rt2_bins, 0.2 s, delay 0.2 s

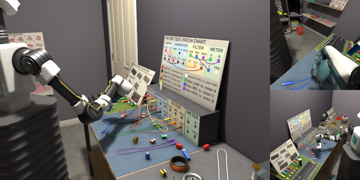R 388 -249 98, -35 21 -91, 39 92 7, 3, tips 18 34 106, 18 60 108, 6 43 74, -10 40 66, -21 39 60. Base. Camera -625 -938 637, 86 39 -32, 41 -91 -3

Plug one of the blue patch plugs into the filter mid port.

0 128 128 128 128 128 128 247 128 128 128 128 128 128 128 128 128 128 128 128 128 128 128 116 107 139
